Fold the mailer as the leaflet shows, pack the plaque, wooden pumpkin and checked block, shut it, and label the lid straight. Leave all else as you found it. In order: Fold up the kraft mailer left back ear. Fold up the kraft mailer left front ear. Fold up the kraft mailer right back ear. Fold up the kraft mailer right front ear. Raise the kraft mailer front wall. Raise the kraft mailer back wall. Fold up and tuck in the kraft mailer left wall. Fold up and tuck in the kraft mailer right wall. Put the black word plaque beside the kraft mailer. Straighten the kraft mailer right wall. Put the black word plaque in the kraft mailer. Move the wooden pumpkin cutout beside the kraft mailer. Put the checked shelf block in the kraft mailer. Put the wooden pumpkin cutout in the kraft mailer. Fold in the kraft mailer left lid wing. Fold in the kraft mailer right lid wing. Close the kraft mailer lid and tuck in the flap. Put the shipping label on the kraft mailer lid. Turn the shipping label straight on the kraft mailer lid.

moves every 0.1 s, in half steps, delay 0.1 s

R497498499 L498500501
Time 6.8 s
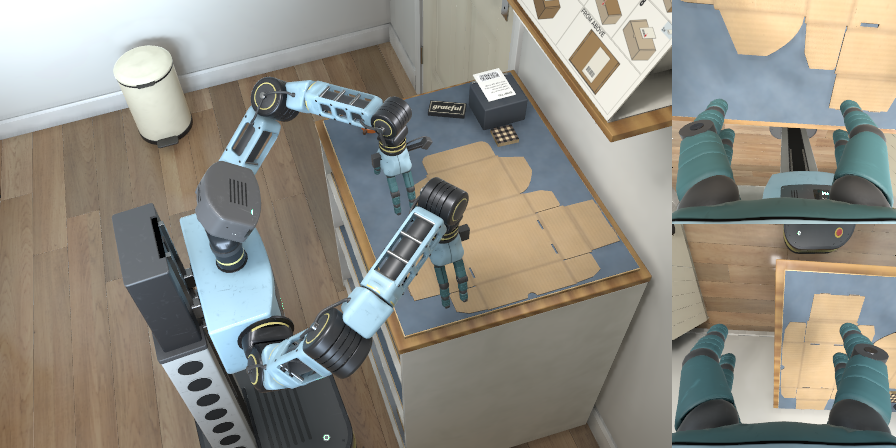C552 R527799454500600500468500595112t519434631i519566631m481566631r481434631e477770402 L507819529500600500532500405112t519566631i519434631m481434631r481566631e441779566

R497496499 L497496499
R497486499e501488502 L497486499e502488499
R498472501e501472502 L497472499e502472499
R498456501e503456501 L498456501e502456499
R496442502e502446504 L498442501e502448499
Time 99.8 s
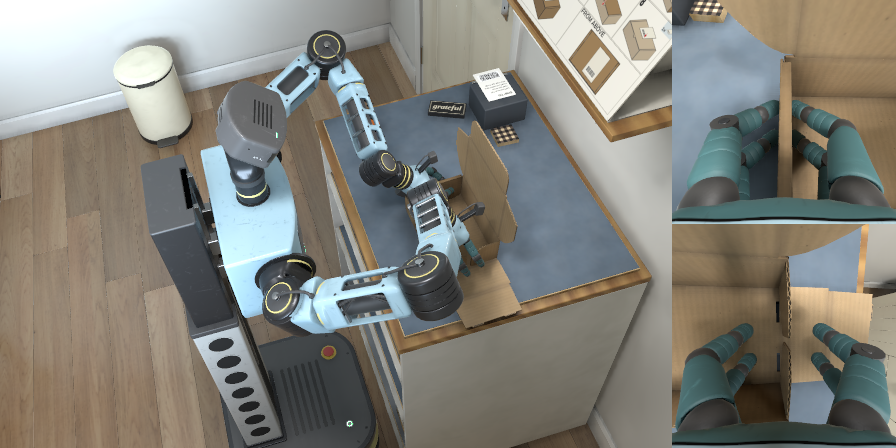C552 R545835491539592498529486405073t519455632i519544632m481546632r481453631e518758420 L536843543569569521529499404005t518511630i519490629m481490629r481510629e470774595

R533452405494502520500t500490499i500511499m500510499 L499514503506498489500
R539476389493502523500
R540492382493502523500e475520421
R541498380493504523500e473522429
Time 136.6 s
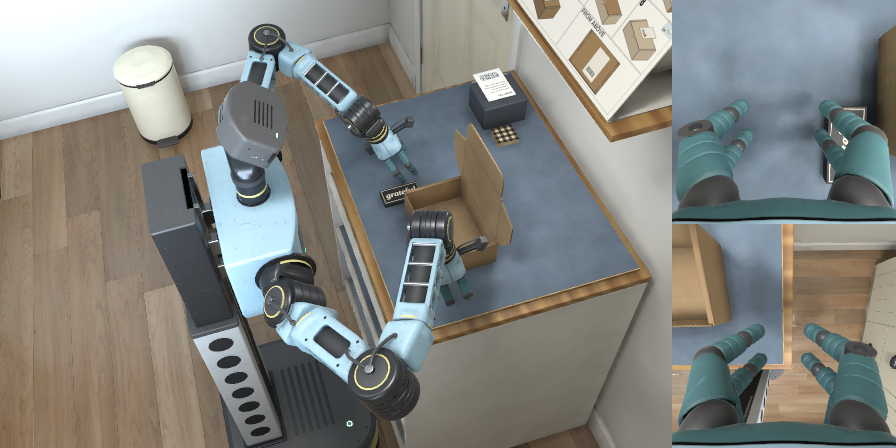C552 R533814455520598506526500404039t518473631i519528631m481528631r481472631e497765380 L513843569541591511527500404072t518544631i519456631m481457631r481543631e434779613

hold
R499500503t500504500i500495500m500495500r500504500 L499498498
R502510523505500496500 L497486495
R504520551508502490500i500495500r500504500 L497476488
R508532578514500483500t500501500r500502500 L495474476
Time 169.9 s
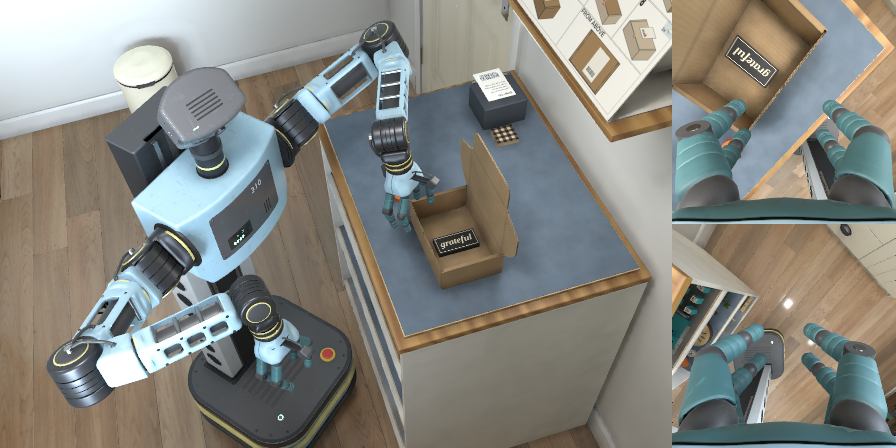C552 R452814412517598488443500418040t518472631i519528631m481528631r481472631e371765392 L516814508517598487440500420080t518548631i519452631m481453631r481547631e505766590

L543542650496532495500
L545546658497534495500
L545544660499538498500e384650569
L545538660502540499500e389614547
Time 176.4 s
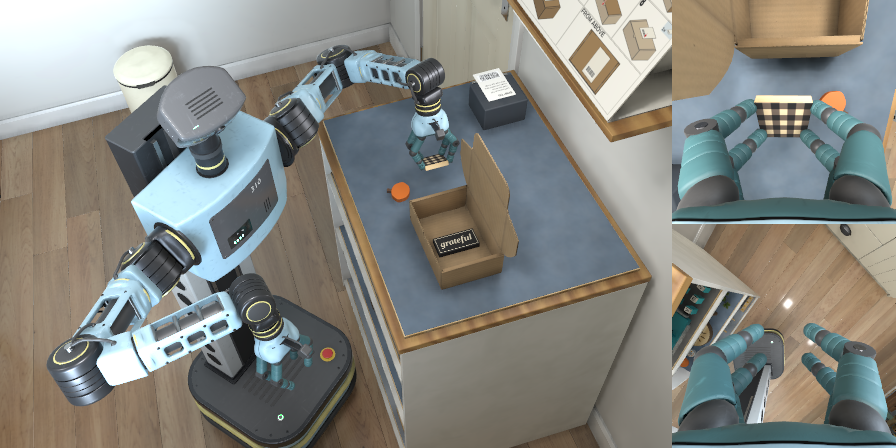C552 R452814413517598488443500418040t518472631i519528631m481528631r481472631e371765392 L530825552508597477403502476053t518534630i519465631m481473630r481527630e476800616

L468482321485500500500r500492498
L488486318495498503500i500518496m500508498
L515492319509498505500
L543498321524498509500t500489499r500493499e645366332
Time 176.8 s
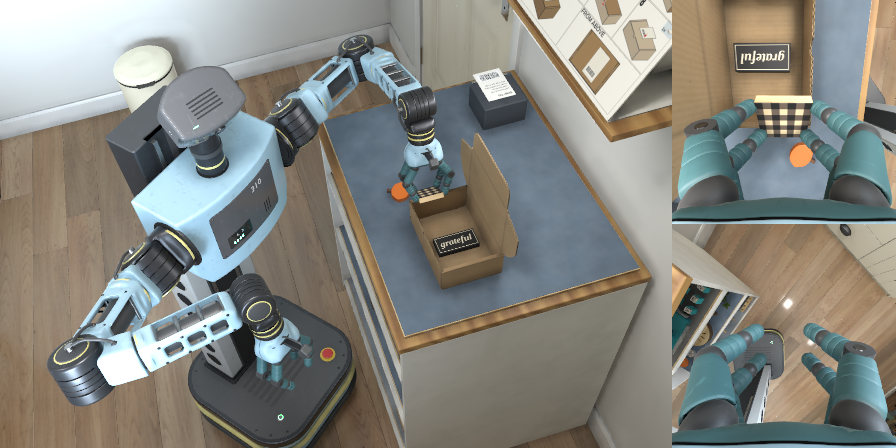C552 R452814413517598488443500418040t518472631i519528631m481528631r481472631e371765392 L526822524508596473403501475053t518534630i519465631m481473630r481527630e490789610

L575504333538498511500
L597508352544498510500i500518497
L586516390536498507500
L559524428521498503500
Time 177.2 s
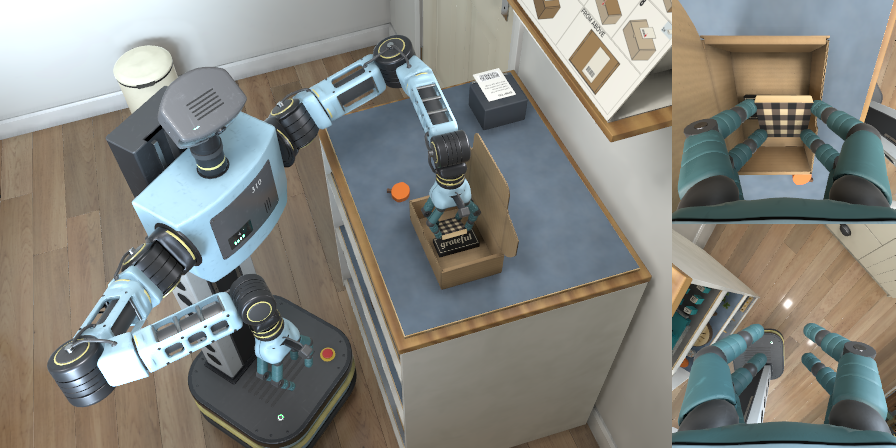C552 R452814412517598488443500418040t518472631i519528631m481528631r481472631e371765392 L538823499501600493403499474053t518534631i519465631m481473630r481527630e512769580

L531522466509500500500
L514514487
hold
hold
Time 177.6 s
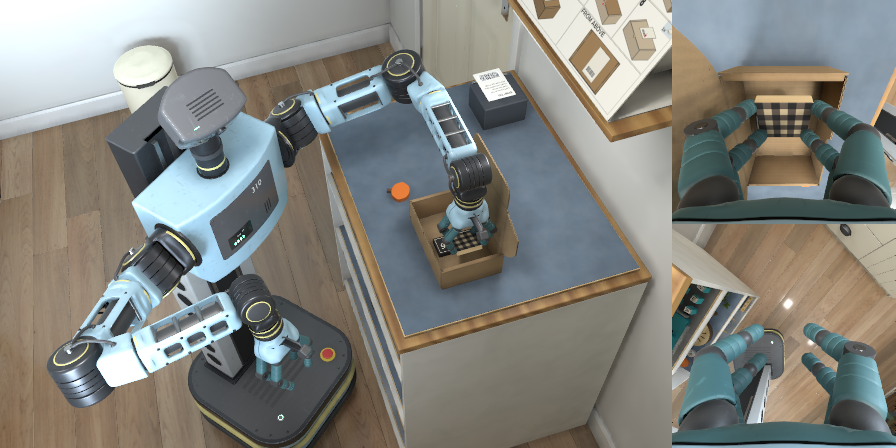C552 R452814413517598488443500418040t518472631i519528631m481528631r481472631e371765392 L544826493500600500403500474053t518534631i519465631m481473630r481527630e516767564

hold
L498500501
Lt500489498i500517497m500507499
hold
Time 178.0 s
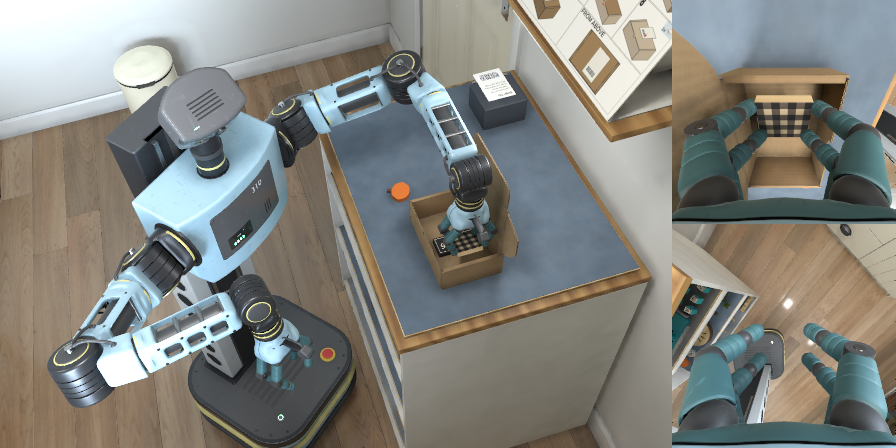C552 R452814412517598488443500418040t518472631i519528631m481528631r481472631e371765392 L544826493500600500403500474053t518534631i519465631m481473630r481527630e516767564

L498500505
hold
hold
hold
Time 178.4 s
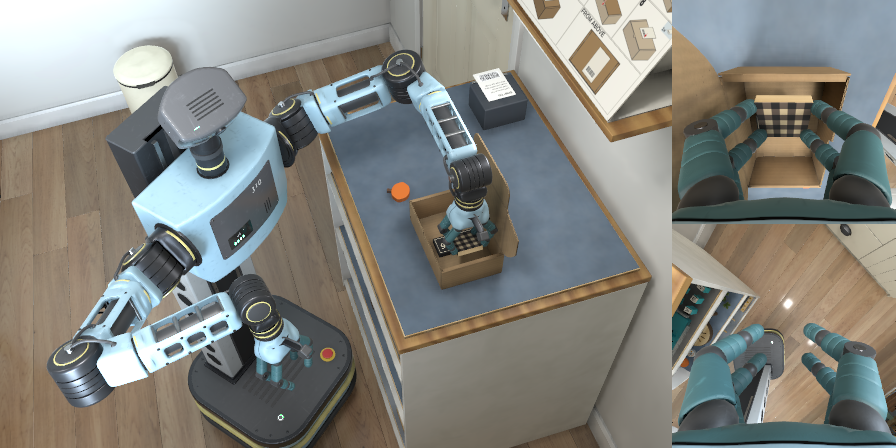C552 R452814413517598488443500418040t518472631i519528631m481528631r481472631e371765392 L544826493500600500403500474053t518534631i519465631m481473630r481527630e516768564

hold
L499524503t500490498i500516497m500506498r500494498
L498550505500498500500
L498578505
L500590504
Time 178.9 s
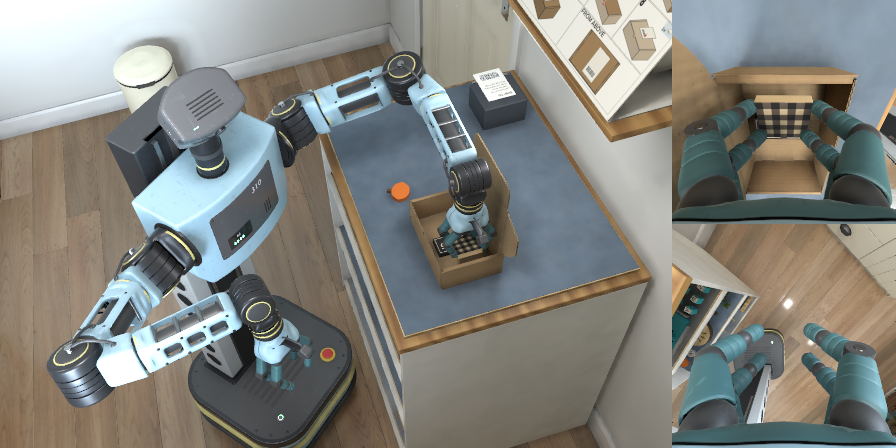C552 R452814413517598488443500418040t518472631i519528631m481528631r481472631e371765392 L544831493500600500404500474053t518534630i519465631m481473630r481527630e516769565

L499584503t500489499i500518497m500508499r500492499e508526490
L498568501e506516489
L496548502e505514491
L496532502e504512494
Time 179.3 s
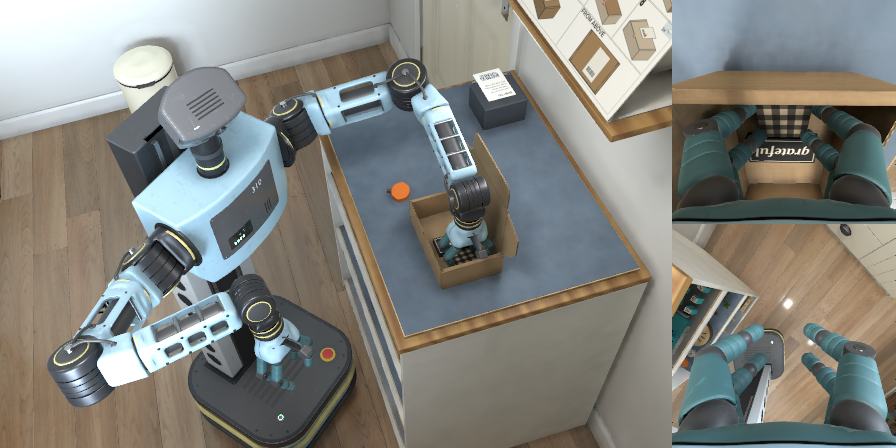C552 R452814413517598488443500418040t518472631i519528631m481528631r481472631e371765392 L545844494500600500404500473053t518534631i519465631m481473630r481527630e517773564

hold
hold
hold
L500522504
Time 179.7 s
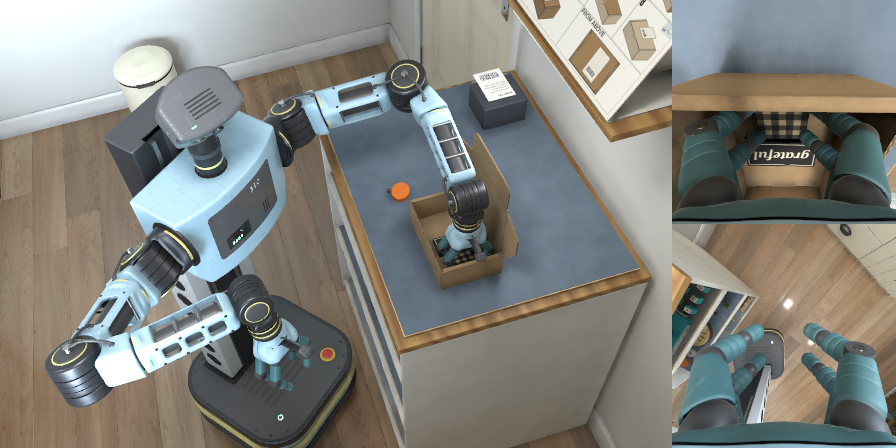C552 R451814412517598488443500418040t518472631i519528631m481528631r481472631e371765392 L544844493500600501404501473053t518533631i519464631m481471629r481526629e518773563

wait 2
L500516504t500495499i500510499m500505500r500497500
L500510504t500501500i500501500m500501500r500500501
L500506504t500502500i500498500m500498500r500502500
L501500506t500504500i500496500m500495500r500505500
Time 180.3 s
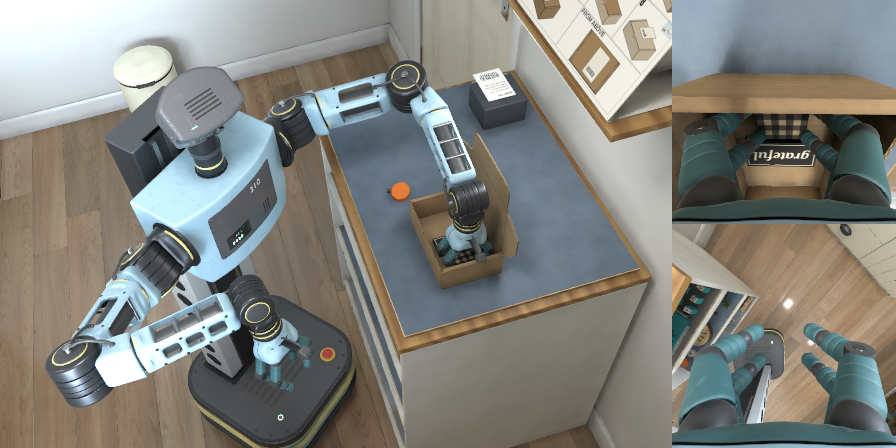C552 R452814412517598488443500418040t518472631i519528631m481528631r481472631e371765392 L544845493500600501404500473054t518533631i519463631m481471629r481526629e518774562

Lt500509500i500490500m500487501r500514501
L500496504i500493500m500484502r500518502
L497494503i500498500m500486502r500519502
L496488502m500495501r500509501
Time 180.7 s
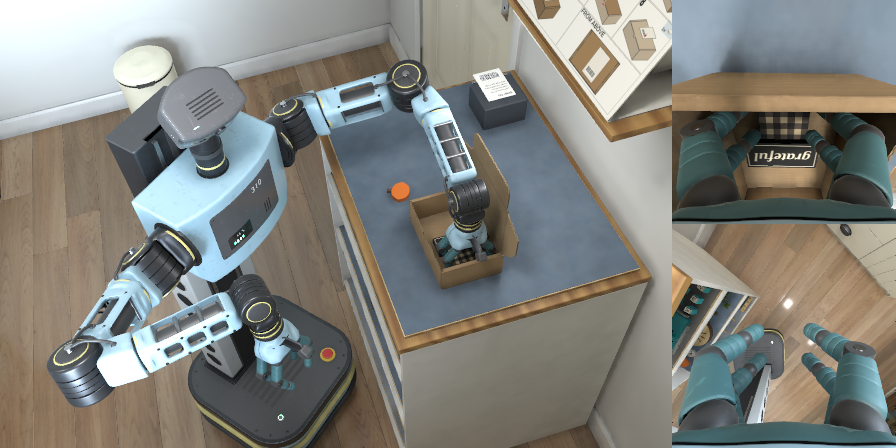C552 R452814413517598488443500418040t518472631i519528631m481528631r481472631e371765392 L545845494500600500404500473068t518541631i519457632m481462630r481536630e518774564

L498466501r500501500
L498440501m500502500r500497500
L496408502
L491386504499496498500
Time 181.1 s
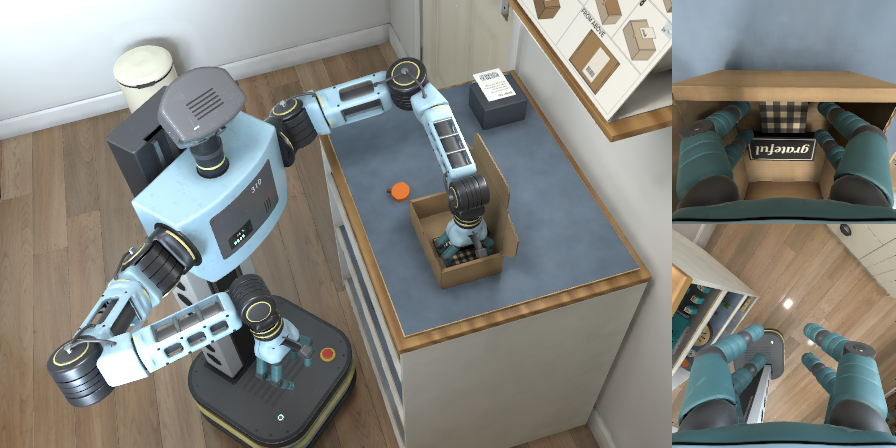C552 R452814413517598488443500418040t518472631i519528631m481528631r481472631e371765392 L544840494500600500404500473069t518542631i519457632m481457631r481544631e517772564

L476386509497484497500e485460520
L459402517494472496500e481464535
L444430522491462495500
L437456525489458496500
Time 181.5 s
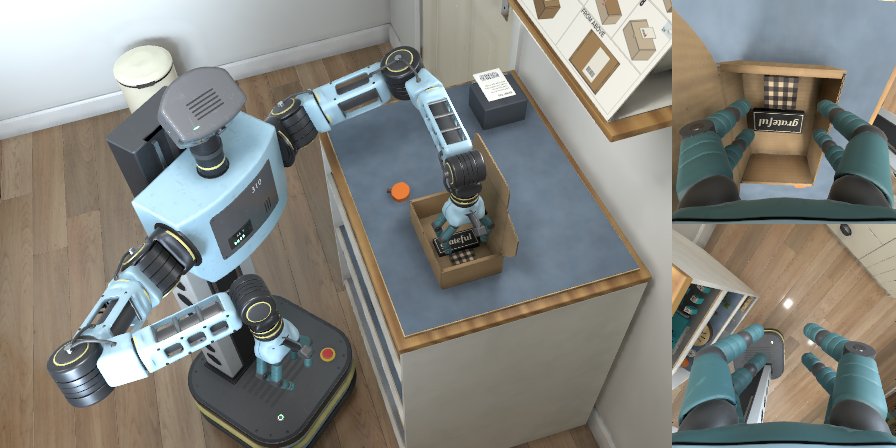C552 R452814412517598488443500418040t518472631i519528631m481528631r481472631e371765392 L542823495502600498406501467069t518542631i519457632m481458631r481542631e515767568

L432474525489456496500
L432484525489454494500
L432486525489454494500
L432486525490454492500
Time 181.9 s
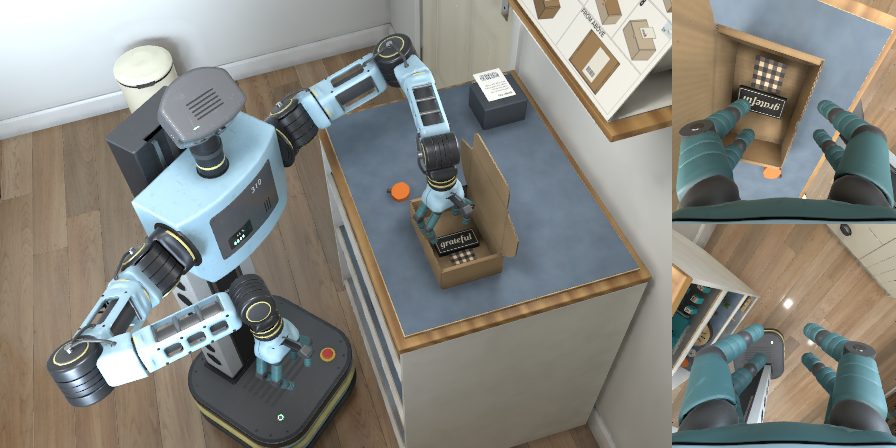C552 R452814413517598488443500418040t518472631i519528631m481528631r481472631e371765392 L531817498506600493416501445069t518542631i519457632m481458631r481542631e512765577

L432486525490454492500
L434486524490456492500
L443488520492462493500
L457492516494472496500
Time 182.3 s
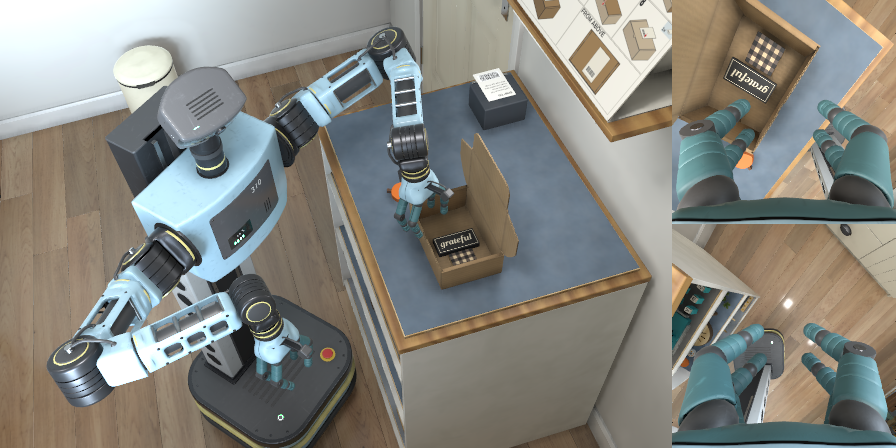C552 R452814413517598488443500418040t518472631i519528631m481528631r481472631e371765392 L521815502514598489433501426069t518542631i519457632m481458631r481542631e509766584

L474494510497482499500e493492508
hold
hold
L496500502500500500500
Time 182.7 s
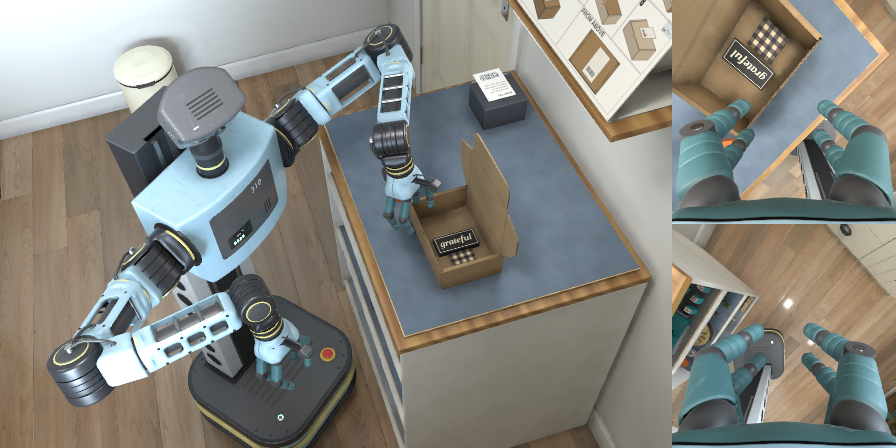C552 R452814413517598488443500418040t518472631i519528631m481528631r481472631e371765392 L516814504517598488443500418069t518542631i519457632m481458631r481542631e507766586

hold
hold
hold
B501499504
B503497515
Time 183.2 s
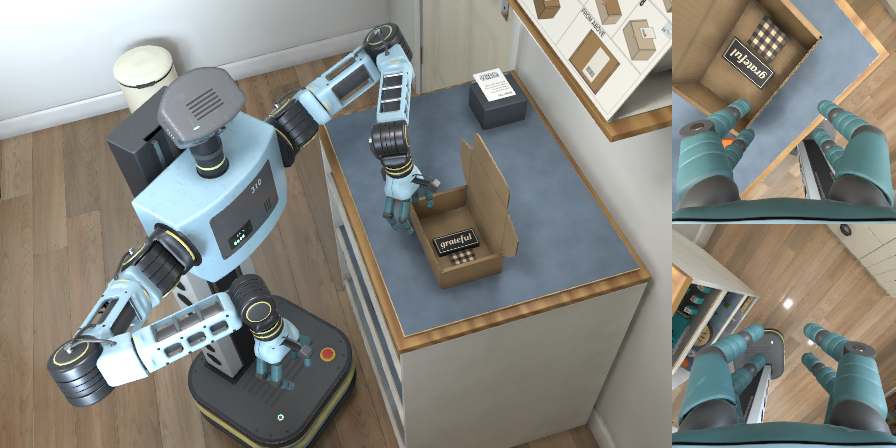C552 R452814413517598488443500418040t518472631i519528631m481528631r481472631e371765392 L516814504517598488443500418069t518542631i519457632m481458631r481542631e507765586

B506493530
B509489545
B511487557
B513486565
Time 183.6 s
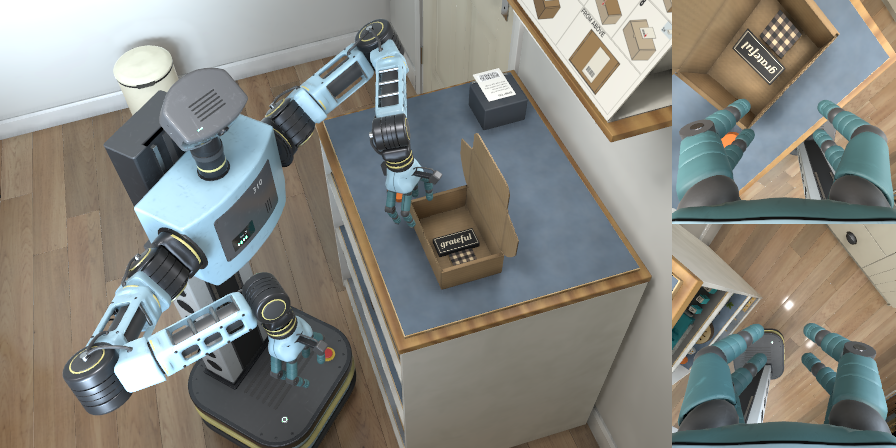C552 R460814414518598489450500413040t518472631i519528631m481528631r481472631e382765386 L516814510518598490450500413069t518542631i519457632m481458631r481542631e501765591

B514485570
B514484570
B513485565
B512487557
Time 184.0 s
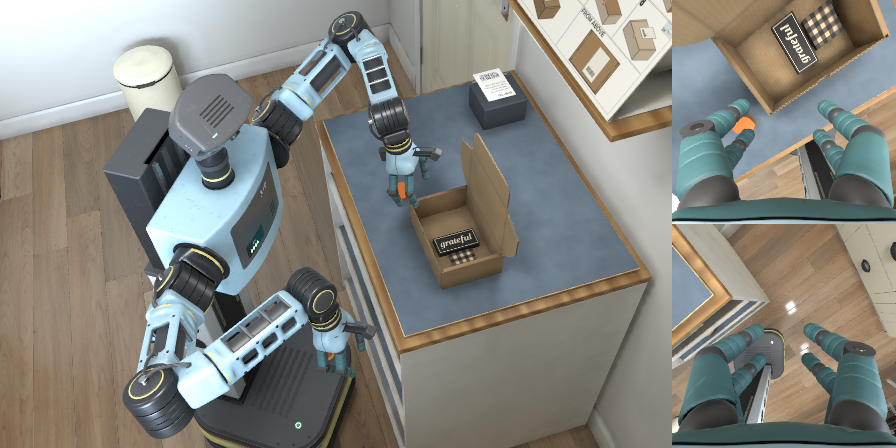C552 R481814419520598493469500405040t518472631i519528631m481528631r481472631e410765376 L517814524520598494469500405069t518542631i519457632m481458631r481542631e485765601

B510490546
B506493531
B503497515
B501498509
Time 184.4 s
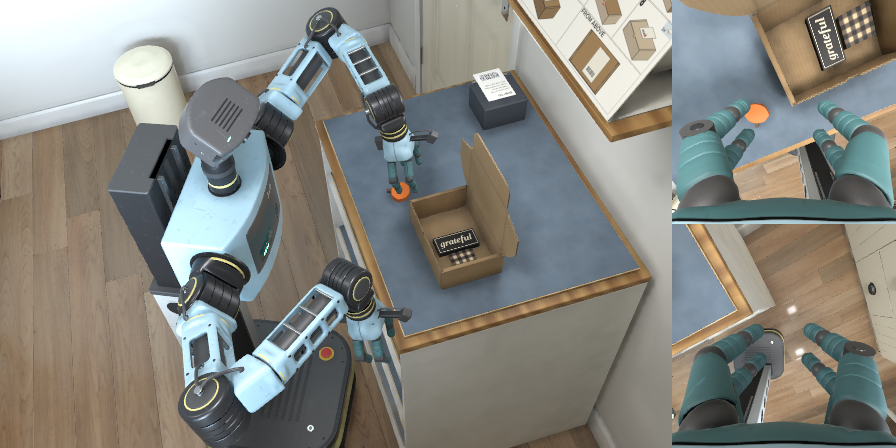C552 R495814424520598496482500402040t518472631i519528631m481528631r481472631e430765372 L515814534520598497483500401069t518542631i519457632m481458631r481542631e473765606

B503495517
B505491533
B508487549
B510484560
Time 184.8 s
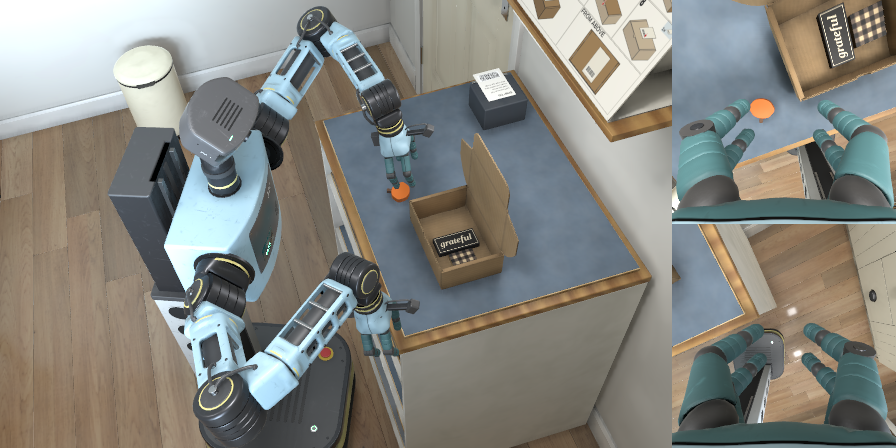C552 R500813428521598497488500401040t518472631i519528631m481528631r481472631e438765371 L513814538521598498489500401069t518542631i519457632m481458631r481542631e467765607

B512482567
B512481570
B512481569
B511483563
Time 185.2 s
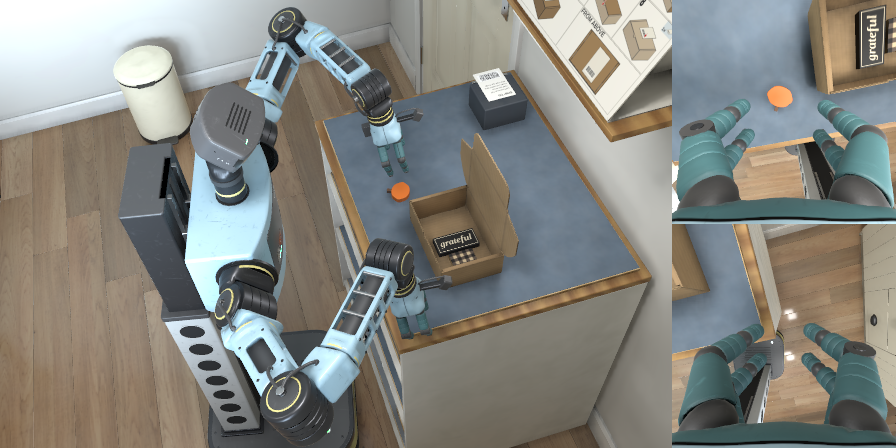C552 R516814438521598502508500400040t518472631i519528631m481528631r481472631e466765371 L507814549521598502508500400069t518542631i519457632m481458631r481542631e449765608

B509486554
B507489542
B504493527
B502497511
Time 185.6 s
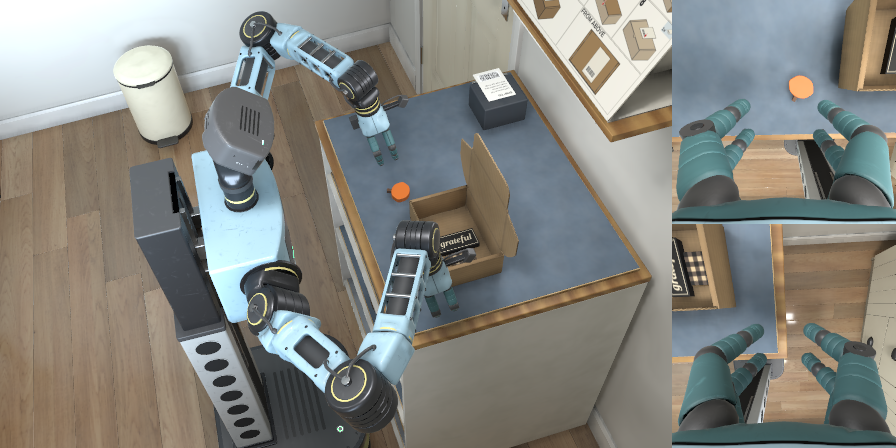C552 R527814450520598505524500403040t518472631i519528631m481528631r481472631e489765376 L501814558520598505525500403069t518542631i519457632m481458631r481542631e433765606

hold
hold
hold
hold
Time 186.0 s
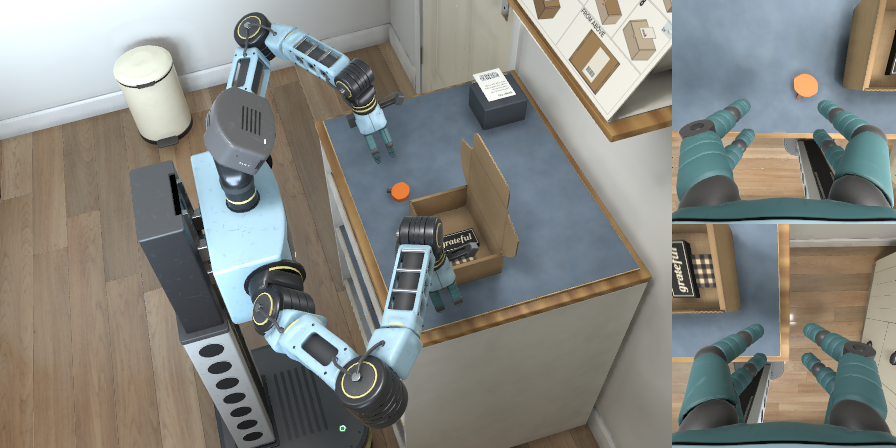C552 R528814452520598505526500403040t518472631i519528631m481528631r481472631e492765377 L499814559520598506526500404069t518542631i519457632m481458631r481542631e431765606

L508514494502512495500t500506500i500494499m500494500r500506500
L521530488501526488500
L535552480502544481500t500505500i500495500
L546568472501556478500m500497500
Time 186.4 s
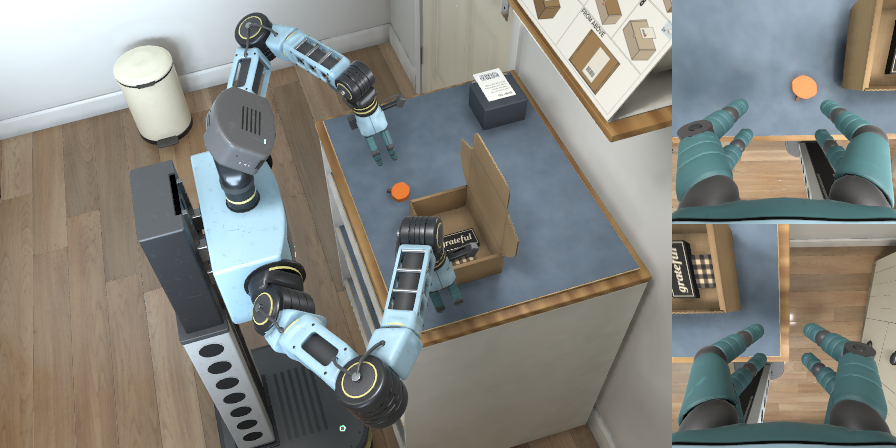C552 R528814452520598505526500403040t518472631i519528631m481528631r481472631e492765377 L501816558522597505521500402076t518546631i519454631m481454631r481546631e431766606

L556576463500564476500
L558576460499566474500
L548574465498554477500
L530570475496536482500e512524503
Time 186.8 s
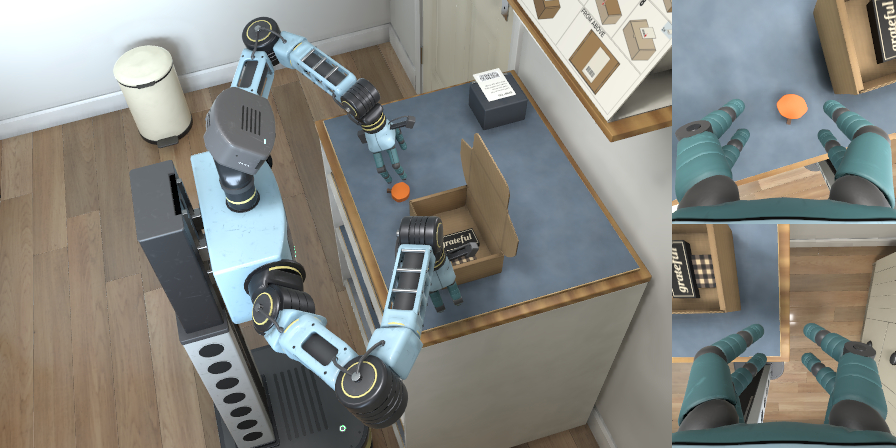C552 R528814452520598505526500403040t518472631i519528631m481528631r481472631e492765377 L510827553534594496489500401081t518548631i519452631m481452631r481548631e435770607

L516560486497520488500e506516504
L506544493
L501526497
hold
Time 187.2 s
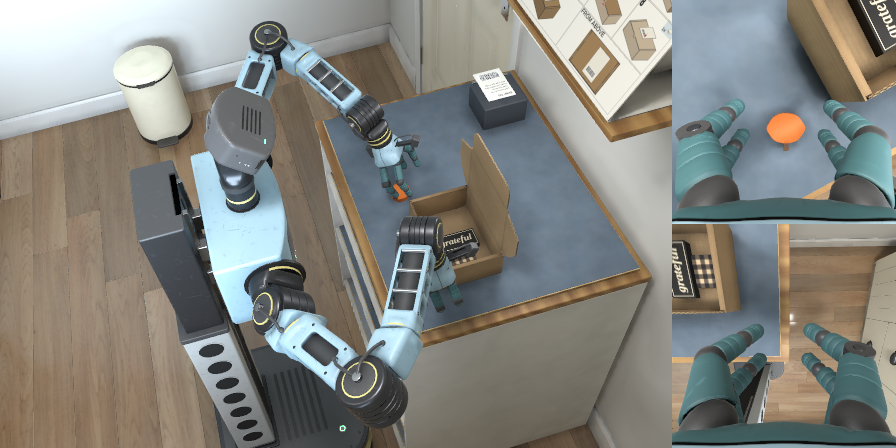C552 R528814452520598505526500403040t518472631i519528631m481528631r481472631e492765377 L514837550540591489473500404081t518548631i519452631m481452631r481548631e437773607

L497504499499500498500
hold
hold
hold
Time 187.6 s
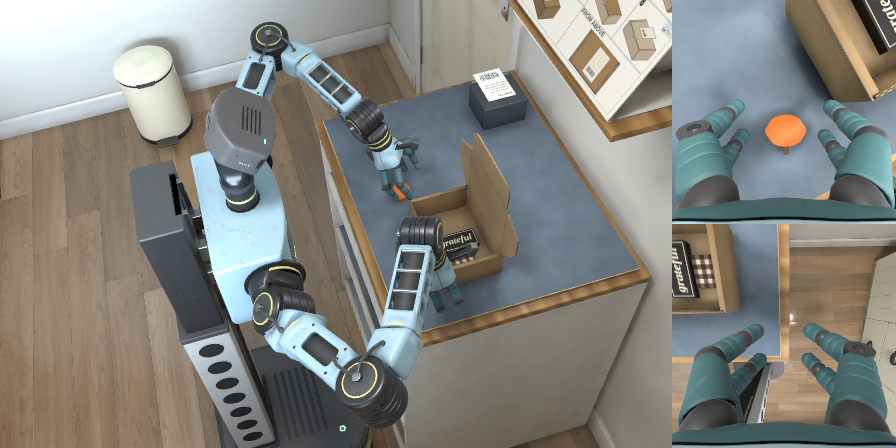C552 R528814452520598505526500403040t518472631i519528631m481528631r481472631e492765377 L514839550541591488473500404081t518548631i519452631m481452631r481548631e437774607

L498520496500498500500
L499538494500496500500
L500544496
L501538497
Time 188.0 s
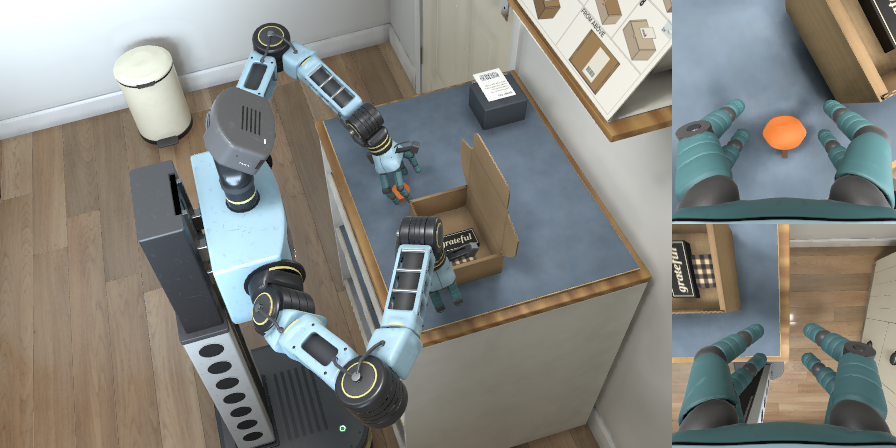C552 R528814452520598505526500403040t518472631i519528631m481528631r481472631e492765377 L514842549541591489474500403081t518548631i519452631m481452631r481548631e438774607

L499522498
L497512499
hold
hold
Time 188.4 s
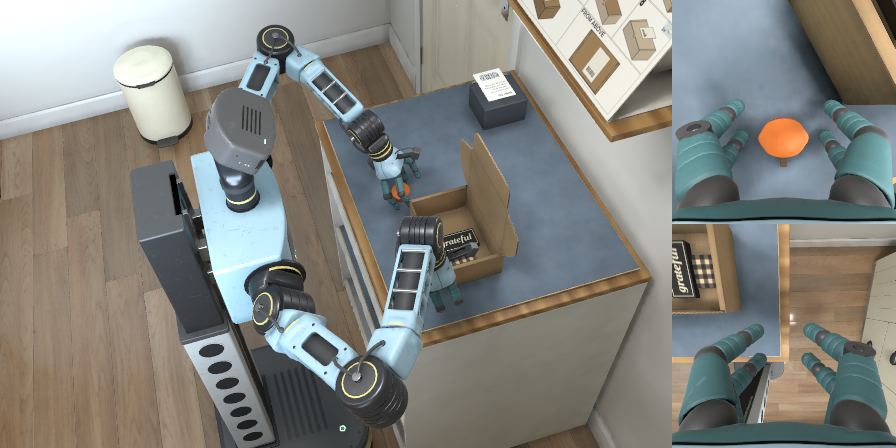C552 R528814452520598505526500403040t518472631i519528631m481528631r481472631e492765377 L515846549541591489474500403081t518548631i519452631m481452631r481548631e439776607

hold
Lt500488500i500511500m500512500r500487500
hold
Lt500488500i500511499m500512500
Lt500490500i500511499m500512500r500487500
Lt500495500i500505500m500512500r500489500
